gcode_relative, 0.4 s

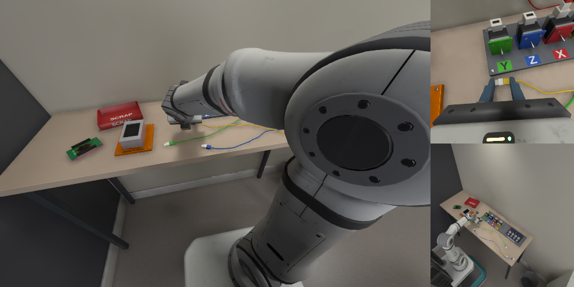R 519 149 16, 64 -6 -76, -10 -100 0, 32. Base. Head -10 45. Camera 4 135 400, 70 -13 -71, -18 -98 0

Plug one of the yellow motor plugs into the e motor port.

G91 G1 X-16.0 Y-2.6 Z17.1 A0.2 B0.2 C6.0 S0.7
